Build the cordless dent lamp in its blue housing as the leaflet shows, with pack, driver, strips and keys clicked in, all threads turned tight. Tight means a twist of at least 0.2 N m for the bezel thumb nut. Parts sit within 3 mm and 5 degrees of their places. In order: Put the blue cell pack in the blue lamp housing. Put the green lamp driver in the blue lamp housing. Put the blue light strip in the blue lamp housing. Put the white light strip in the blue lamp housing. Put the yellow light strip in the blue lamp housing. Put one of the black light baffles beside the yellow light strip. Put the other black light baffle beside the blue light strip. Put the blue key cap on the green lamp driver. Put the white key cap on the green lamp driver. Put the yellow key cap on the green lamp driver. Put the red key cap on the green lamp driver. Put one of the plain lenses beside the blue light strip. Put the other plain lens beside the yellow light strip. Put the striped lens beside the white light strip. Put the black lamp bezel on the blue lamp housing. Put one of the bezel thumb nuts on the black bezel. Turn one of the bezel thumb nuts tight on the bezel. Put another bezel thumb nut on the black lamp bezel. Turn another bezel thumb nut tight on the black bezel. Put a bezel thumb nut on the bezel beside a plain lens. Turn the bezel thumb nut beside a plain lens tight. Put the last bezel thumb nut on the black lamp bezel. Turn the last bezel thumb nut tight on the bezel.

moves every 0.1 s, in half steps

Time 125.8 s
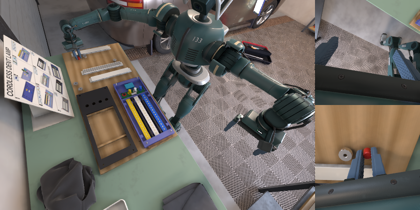C555 R380680460500600500429500429015e444612495 L590619298500600499430500571110e646598333

hold
hold
hold
R500484500
R500466500
R500448500
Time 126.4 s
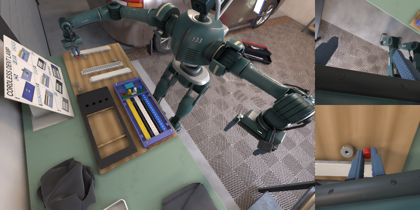C555 R380676460500600500429500429015e444611496 L590619298500600499430500571110e646598333

R503438499
R515438491
R531444477
R555466456
R574486440
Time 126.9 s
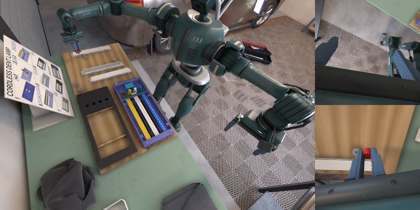C555 R388662453500600500429500429015e446606501 L590619298500600499430500571110e646598333

R585498435
R586500433
R587502431e498496499
R587502431e496494488
R587500431e494498480
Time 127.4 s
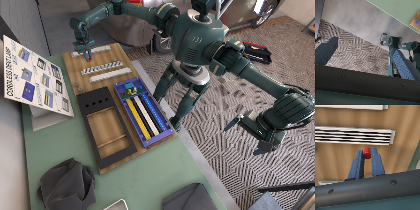C555 R411662434500600500429500429015e446605502 L590619298500600499430500571110e646598333

R587500431e492500474
R587502431e490500466
R587502431e490500459
R586500433e490500452
R586500433e490500447
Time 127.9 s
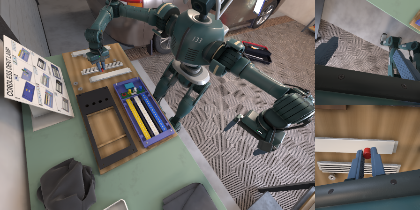C555 R435662416500600500429500429015e443605492 L590619298500600499430500571110e646598333

R586500433
R586500433500500500500
R584500432
R585500430
R584502432
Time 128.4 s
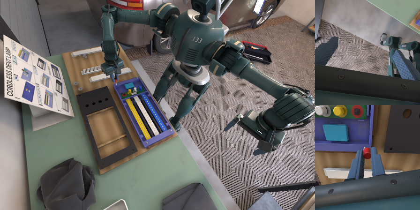C555 R458662397500600500429500429015e442606472 L590619298500600499430500571110e646598333

R581508437
R562526453
R537546471e509516463
R517548487e505516480
R505538496
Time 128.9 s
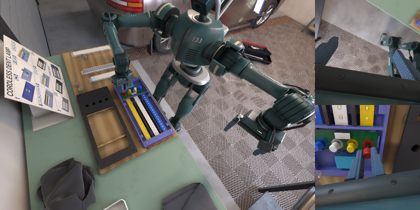C555 R469671388500600500429500429015e444609458 L590619298500600499430500571110e646598333

R500522500
R499510502
hold
hold
hold
R498504499
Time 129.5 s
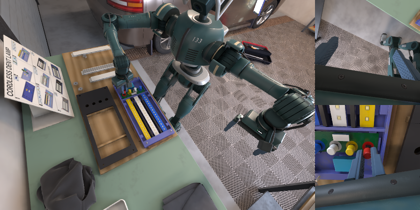C555 R469673388500600500429500429015e444610458 L590619298500600499430500571110e646598333

R498508499
R498510499
R500508500
R500506500
R500506500
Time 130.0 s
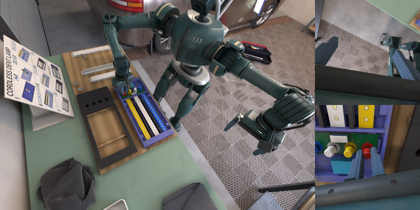C555 R469675388500600500429500429015e444611458 L590619298500600499430500571110e646598333

R500512500
R500518500
hold
hold
R500510500
R500502500
